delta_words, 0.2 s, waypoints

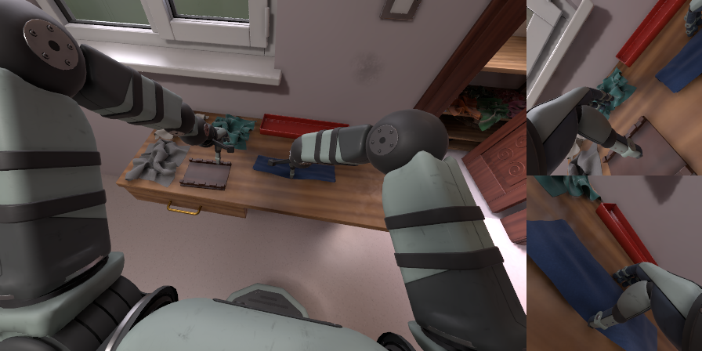R 110 597 455, 0 100 0, 18 0 98, 76, tips 13 -5 104, 18 84 106, 3 84 105, -10 84 102. L -135 507 454, 1 100 1, -17 1 -99, 81, tips 12 11 103, 18 -89 104, 4 -90 105, -11 -91 102. Base. Head 10 55. Camera 1410, 0 82 57, 100 0 0

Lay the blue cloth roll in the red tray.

R left 1 down 1 tipaway 0 close 1t500500500i500501500m500501499r500500500 L right 0t500500500i500500500m500500500r500500500 B500500500
